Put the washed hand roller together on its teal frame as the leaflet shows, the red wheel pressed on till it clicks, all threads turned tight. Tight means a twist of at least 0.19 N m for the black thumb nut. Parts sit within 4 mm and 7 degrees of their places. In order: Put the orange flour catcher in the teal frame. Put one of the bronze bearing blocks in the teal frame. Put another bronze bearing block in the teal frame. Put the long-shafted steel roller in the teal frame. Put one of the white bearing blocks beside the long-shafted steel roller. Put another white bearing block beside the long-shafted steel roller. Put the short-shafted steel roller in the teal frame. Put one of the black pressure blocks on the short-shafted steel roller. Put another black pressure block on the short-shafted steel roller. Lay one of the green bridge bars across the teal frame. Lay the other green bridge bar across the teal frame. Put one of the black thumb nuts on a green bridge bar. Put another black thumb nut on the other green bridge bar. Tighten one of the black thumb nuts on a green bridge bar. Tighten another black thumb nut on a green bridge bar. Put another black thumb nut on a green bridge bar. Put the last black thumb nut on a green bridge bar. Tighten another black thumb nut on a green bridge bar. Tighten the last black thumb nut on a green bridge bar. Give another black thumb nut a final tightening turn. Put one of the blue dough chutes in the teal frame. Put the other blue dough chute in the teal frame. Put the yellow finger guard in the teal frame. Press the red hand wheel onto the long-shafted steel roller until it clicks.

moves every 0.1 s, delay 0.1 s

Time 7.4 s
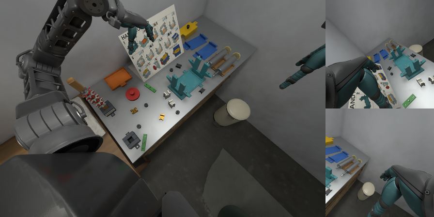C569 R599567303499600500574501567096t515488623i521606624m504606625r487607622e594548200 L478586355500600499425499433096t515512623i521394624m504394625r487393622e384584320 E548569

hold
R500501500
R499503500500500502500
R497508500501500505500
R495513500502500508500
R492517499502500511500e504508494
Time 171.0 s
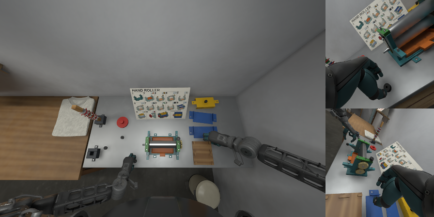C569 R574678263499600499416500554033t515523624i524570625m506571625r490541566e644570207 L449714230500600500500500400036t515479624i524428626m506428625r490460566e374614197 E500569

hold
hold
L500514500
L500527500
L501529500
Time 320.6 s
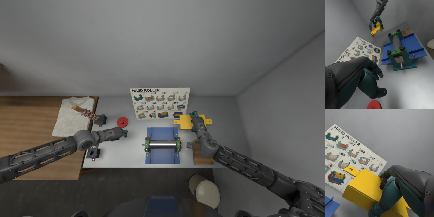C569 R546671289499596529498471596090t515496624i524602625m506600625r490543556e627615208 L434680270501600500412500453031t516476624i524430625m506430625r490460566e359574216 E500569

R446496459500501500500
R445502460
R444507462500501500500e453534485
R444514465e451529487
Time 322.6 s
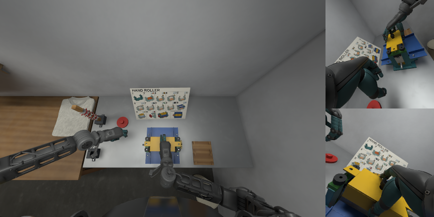C569 R501689258494596528500472596090t516496625i524602625m506599625r490543556e591641196 L434680270501600500412500453031t516476624i524430625m506430625r490460566e359575216 E500569

R500509501
R500509500
R500509500
hold
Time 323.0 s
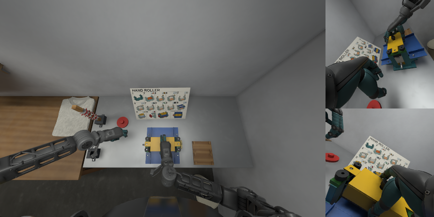C569 R500693258492596528500472596090t516496625i523602625m506599625r490543556e592641196 L434680270501600500412500453031t516476624i524430625m506430625r490460566e359575216 E500569

Rt499523501m501489500
R500500500
hold
Rt499517502i500493502m500491501 L500502501500499500500t499506500i500494500m500494500
Rt500506501i500498501m500497500 L498512507500496500500t499507500m500493500
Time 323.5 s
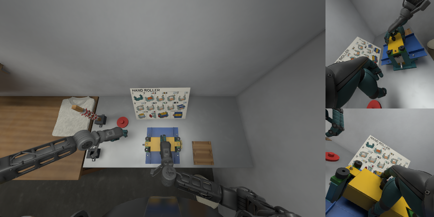C569 R500694258492596528500472596090t516496624i523602625m506599625r490543556e592641196 L434680270501600500412500452031t516476624i524429625m506430625r490460566e359575216 E500569

Rt500499500i500501500m500501500 L496523513500492500500
Rt501497500i500503499m500503500 L494529518500487500500t500503500
Rt501497500m500504500 L493529520500484500500
L492530521501481500500
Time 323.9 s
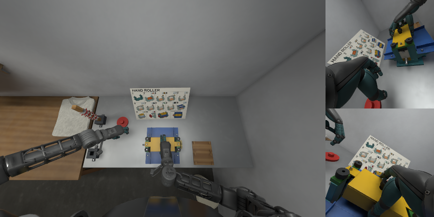C569 R500694258492596528500472596096t516492624i524604625m506602625r490543556e592641196 L432690275501600499419500441044t515483624i524424625m506423625r490460566e360579220 E500569

Rt500498499i500499500m500502500r500499503 L488533527501477500500
R500498500t499498499i500499500r500498506 L482536535500473500500
R501487501m500501500r500498506 L476533543500470500500
R502474501i500503499r500499504 L473526546500469501500
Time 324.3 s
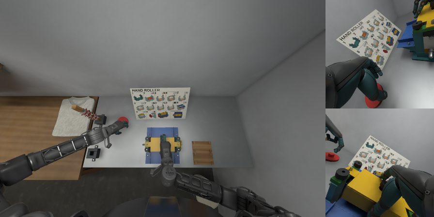C569 R500693259492596528500472596096t516490623i523601626m506604625r490541560e592641196 L426704288501600499444500417044t515483624i524424625m506423625r490460566e364593221 E500569

R507466502499496499500r500499503e514495504 L473516542500474501500
R515464505498492498500i500504499r500500503e526490510 L476506537501482501500
R531470510497486497500e546478517 L484503526501490500500
R546480511496480496500r500500502e565462523 L493505512
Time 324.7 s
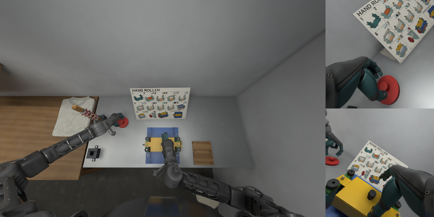C569 R505679260492596525492474596096t515489623i523604625m506605625r490540565e597638198 L416710304500600500473500404044t515483624i524424625m506423625r490460566e369603223 E500569

R558489511495476495500 L500505502
R562494510495474495500 L501502500
R564498508494473495500
R566501506493473495500
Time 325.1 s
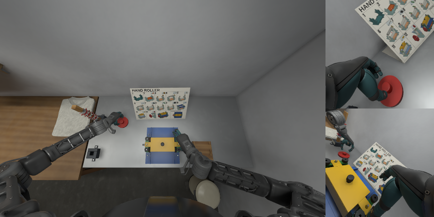C569 R528675264491598515457482589096t515489623i523605625m506605625r490540566e626617207 L415712305500600500475500403044t515483624i524424625m506423625r490460566e370605224 E500569

R562502504494476495500
R554502502495480496500
R547503500495482496500
R540502500496485497500
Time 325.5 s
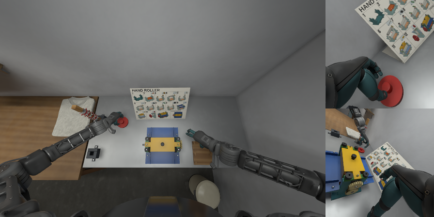C569 R553676265495600505430493571096t515489623i523605625m506605625r490540566e642585212 L415712305500600500475500403044t515483624i524424625m506423625r490460566e370605224 E500569

R533501500497489498500
R528502498497491498500
R526502497498491498500
R524503498498493498500
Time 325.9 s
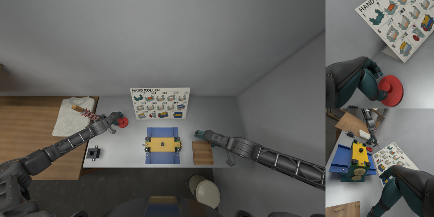C569 R568676264498600500418498557096t515489623i523605625m506605625r490540566e644570210 L415712305500600500475500403044t515483624i524424625m506423625r490460566e370605224 E500569

R519505498499496499500
R512506497
R506504498500499500500
R501502499
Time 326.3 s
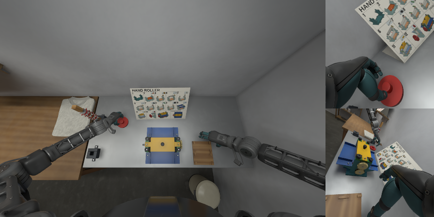C569 R574678263499600499416499554096t515489623i523605625m506605625r490540566e644568209 L415712305500600500475500403044t515483624i524424625m506423625r490460566e370605224 E500569

hold
hold
hold
L500514500
